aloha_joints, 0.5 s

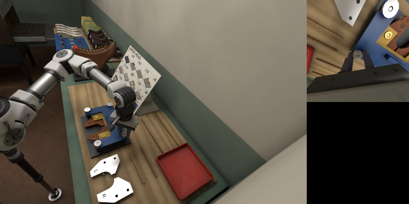R joints -55 107 81 119 71 89 65, 647 -49 86, 0 0 -100, -77 64 0, 29. Torso joints 572. Base. Camera 533 -444 649, 39 65 -65, 91 -40 15
[-0.968, 1.873, 1.419, 2.076, 1.236, 1.550, 1.136, 0.26, 0.572, 0.000, 0.000, 0.000]

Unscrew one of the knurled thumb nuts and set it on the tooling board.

[-0.974, 1.910, 1.437, 2.076, 1.211, 1.517, -0.079, 0.00, 0.571, 0.000, 0.000, 0.000]
